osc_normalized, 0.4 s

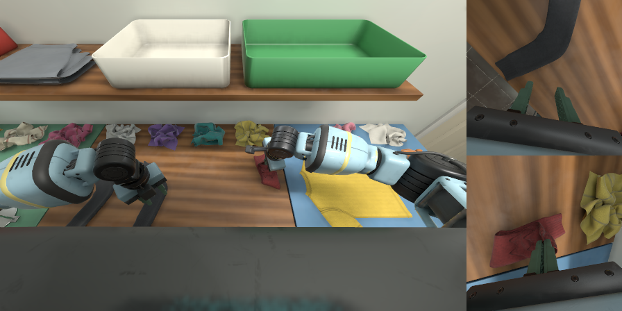R 502 -137 839, 33 0 -95, 93 18 32, 2. L 340 248 881, 0 0 -100, 65 -76 0, 41. Base. Head 0 54. Camera 156 0 1362, 58 0 -81, 0 -100 0

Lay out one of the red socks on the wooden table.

[-0.135, -0.021, -0.001, 0.013, -0.123, -0.021, 1.00, 0.000, 0.000, 0.000, 0.000, 0.000, 0.000, 0.25, 0.000, 0.000, 0.000, 0.000, 0.000]
